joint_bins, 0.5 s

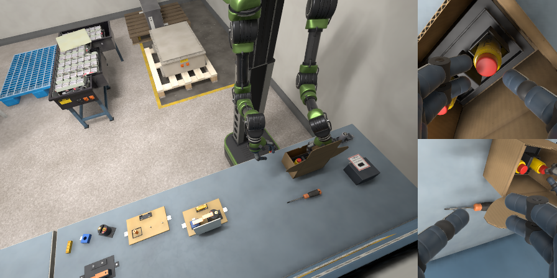R joints 19 8 115 -1 -100 -116, 531 -290 247, 22 53 -82, -31 84 46, 34, tips 0 -26 145, 12 25 147, -12 25 147. L joints -28 20 78 -33 -82 -115, 578 15 118, -4 -5 -100, 80 60 -6, 29, tips 0 23 146, 12 -22 147, -12 -23 147. Torso joints 783. Base. Camera 956 -722 1196, -56 17 -82, 38 92 -7

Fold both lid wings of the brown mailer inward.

115 144 86 173 165 168 69 128 128 128 128 128 128 128 128 128 167 120 198 191 88 125 68 128 129 128 128 127 128 128 127 128 128 128 128 128
